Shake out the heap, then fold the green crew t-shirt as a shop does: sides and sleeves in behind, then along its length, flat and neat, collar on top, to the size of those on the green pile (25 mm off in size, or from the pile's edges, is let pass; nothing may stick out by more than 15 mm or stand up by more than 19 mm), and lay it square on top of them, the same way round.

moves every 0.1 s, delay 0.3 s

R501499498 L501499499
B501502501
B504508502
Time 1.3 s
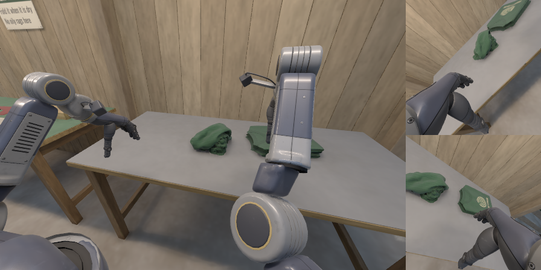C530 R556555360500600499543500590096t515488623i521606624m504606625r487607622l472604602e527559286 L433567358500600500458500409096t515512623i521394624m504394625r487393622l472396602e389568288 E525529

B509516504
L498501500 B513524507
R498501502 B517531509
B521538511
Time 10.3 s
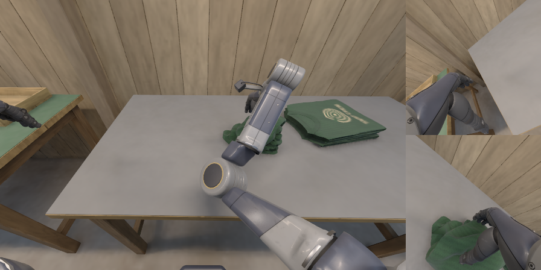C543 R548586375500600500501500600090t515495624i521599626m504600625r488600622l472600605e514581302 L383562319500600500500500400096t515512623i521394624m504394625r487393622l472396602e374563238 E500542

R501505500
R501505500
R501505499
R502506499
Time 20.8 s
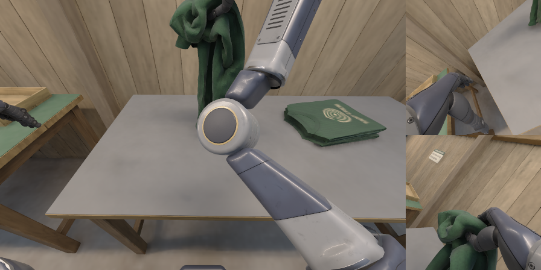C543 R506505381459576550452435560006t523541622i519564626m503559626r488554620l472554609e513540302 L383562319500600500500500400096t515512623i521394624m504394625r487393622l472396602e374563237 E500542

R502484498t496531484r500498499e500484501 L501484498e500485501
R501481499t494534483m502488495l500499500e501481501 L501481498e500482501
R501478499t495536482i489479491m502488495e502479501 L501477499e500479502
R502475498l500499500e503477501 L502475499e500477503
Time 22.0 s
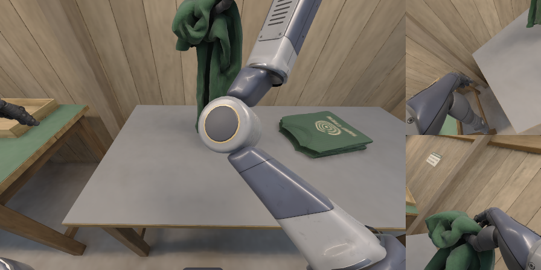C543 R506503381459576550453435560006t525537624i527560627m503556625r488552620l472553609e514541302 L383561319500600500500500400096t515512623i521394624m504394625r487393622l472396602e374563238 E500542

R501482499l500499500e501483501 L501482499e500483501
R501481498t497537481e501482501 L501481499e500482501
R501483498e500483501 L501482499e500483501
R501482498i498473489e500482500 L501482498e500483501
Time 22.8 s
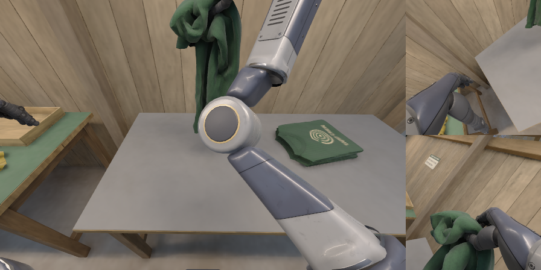C543 R506503381459576550452435560005t524538624i521561627m503555626r488552620l472551609e514540302 L383560319500600500500500400096t515512623i521394624m504394625r487393622l472396602e374563238 E500542

R502480498e501480501 L501480499e500481501
R502480498e501481500 L501481498e500481501
R502482498e501483500 L501482498e500483501
R501484498e501484501 L501484499e500485501
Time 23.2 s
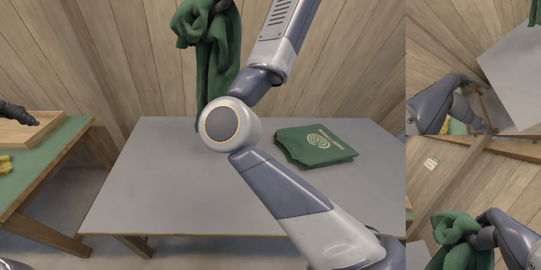C543 R506503381459576550452435560005t523538624i521561627m502555626r488552620l472550609e514541302 L383561319500600500500500400096t515512623i521394624m504394625r487393622l472396602e374563238 E500542

R501483498e501484501 L502483499e500484502
R501483498e500484501 L502483499e500484501
R502481498e500481501 L501481498e500482501
R502478498e501478500 L501478498e500479501
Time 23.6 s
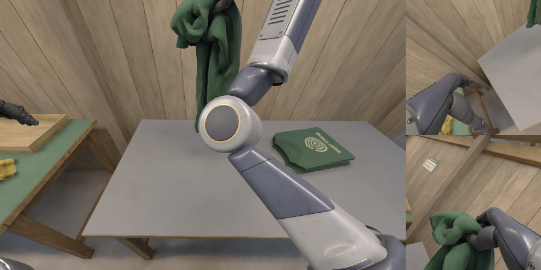C543 R506503381459576550452435560005t523538624i521561627m502555626r488552619l472550609e514540302 L383560319500600500500500400096t515512623i521394624m504394625r487393622l472396602e374562238 E500542

R502481498e501481500 L501481498e500482501
R502484498e501484501 L501483499e500484501
R501483499e501484501 L501483499e500484502
R501483499e500483501 L502483499e500484501
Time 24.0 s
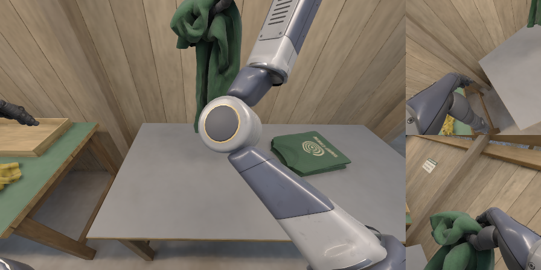C543 R506503381459576550452435560005t523538624i521561627m502555626r488552619l472550609e514540302 L383560319500600500500500400096t515512623i521394624m504394625r487393622l472396602e374563238 E500542

R502481498e500481501 L502481499e500482501
R502478497e501479500 L501478498e500479501
R502480498e501481500 L501481498e500482501
R502482498e501483501 L502482498e500483501
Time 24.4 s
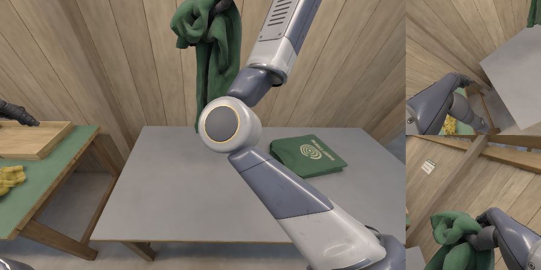C543 R506504381459576550452435560005t523538624i521561627m502555626r488552619l472550609e514541302 L383561319500600500500500400096t515512623i521394624m504394625r487393622l472396602e374563238 E500542

R501483498e500483501 L502482499e500483501
R501484499e499484500 L501484499e500484500
R501488499e498486500 L501488499e500487499
R502491498e499491501 L501491498e500491500
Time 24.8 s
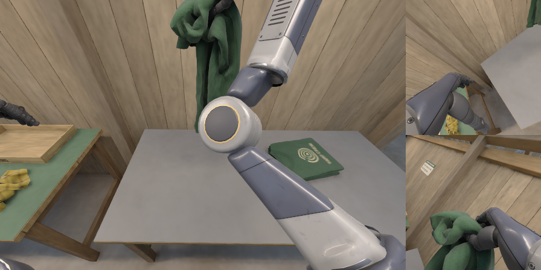C543 R507503381459576550452435560005t523538624i521561627m502555626r488552619l472550609e514541302 L383561319500600500500500400096t515512623i521394624m504394625r487393622l472396602e374563238 E500542

Re500495501
R502498498
hold
hold
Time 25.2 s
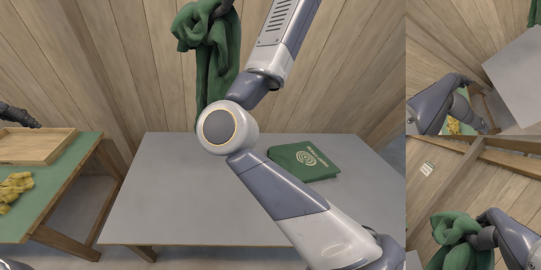C543 R506506381459576550453435560005t523538624i521561627m502555626r488552619l472550609e513542302 L383563319500600500500500400096t515512623i521394624m504394625r487393622l472396602e374564237 E500542

hold
hold
hold
hold
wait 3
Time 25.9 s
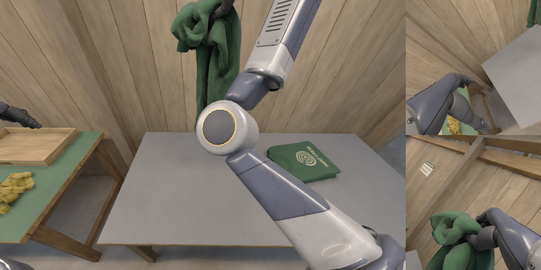C543 R506506381459576550452435560005t523538624i521561627m502555626r488552619l472550609e513541302 L383563319500600500500500400096t515512623i521394624m504394625r487393622l472396602e374564237 E500542

R502498498e506504505
Re514513512
Re520518516
R502499498500499500500e523517516 L502498499
Re525515515
R501499498e527514514
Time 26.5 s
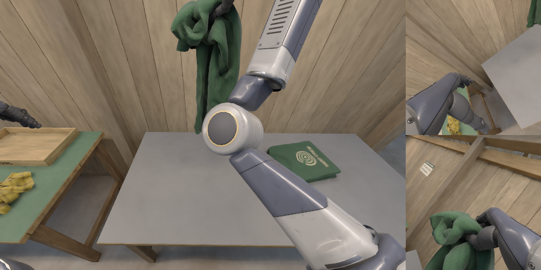C543 R507505381459576550452435560005t523538624i521561627m502555626r488552619l472550609e516544305 L383562319500600500500500400096t515512623i521394624m504394625r487393622l472396602e374563237 E500542

Re527512512
R501498497e530510511
Re532508510
Re527505507
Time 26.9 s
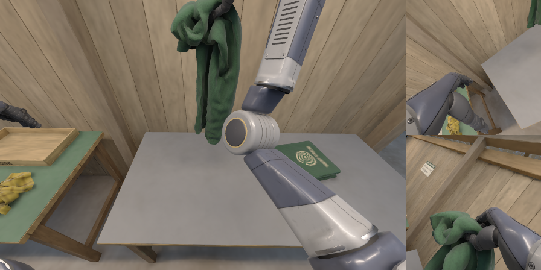C543 R506505381459577550452436560005t523538624i521561627m502555626r488552619l472550609e526551311 L383562319500600500500500400096t515512623i521394624m504394625r487393622l472396602e374563237 E500542

R502499498
hold
hold
hold
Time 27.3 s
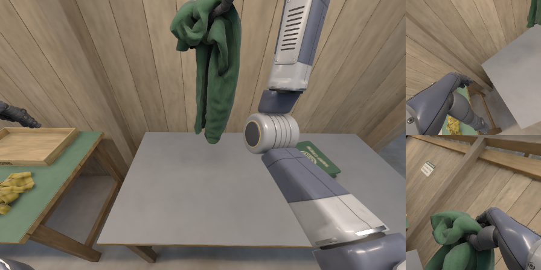C543 R507505381459577550452436560005t523538624i521561627m502555626r488552619l472550609e539554315 L383562319500600500500500400096t515512623i521394624m504394625r487393622l472396602e374563237 E500542

hold
hold
L506503501501499498500t500497501i500503501m500503500r500503500l500502501
L510507503502498495500t500489501i500511501m500512500r500512500l500509504
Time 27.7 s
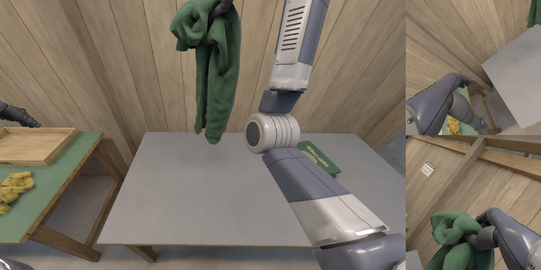C543 R506505381459577550452436560005t523538624i521561627m502555626r488552619l472550609e539554315 L383562319500600500500500400096t515512623i521394624m504394625r487393622l472396602e374563237 E500542

L514512506503497491500t500491502i500504501m500503500r500506500l500504502
L517516509503495489500t500497500i500502500m500502500l500498499
L521520511504494487500t500499500i500501500m500501500r500503500l500502501
L524523512505494485500t500483501i500510501m500507500e506529500
